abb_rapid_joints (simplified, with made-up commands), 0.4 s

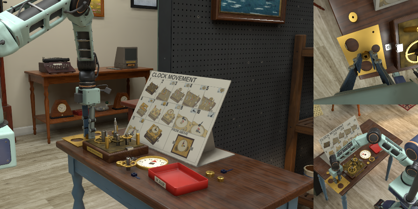R joints -21 57 32 84 -36 49 60, 463 375 27, 0 0 -100, 8 -100 0, 29. Torso joints 330. Base. Camera -32 -847 395, 55 81 -19, 83 -56 1
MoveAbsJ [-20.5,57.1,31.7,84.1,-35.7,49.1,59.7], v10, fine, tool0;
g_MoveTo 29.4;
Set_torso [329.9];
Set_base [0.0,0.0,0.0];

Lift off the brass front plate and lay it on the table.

MoveAbsJ [-20.5,56.9,31.5,84.6,-35.9,48.2,59.9], v10, fine, tool0;
g_MoveTo 41.6;
Set_base [-0.1,-0.1,0.0];
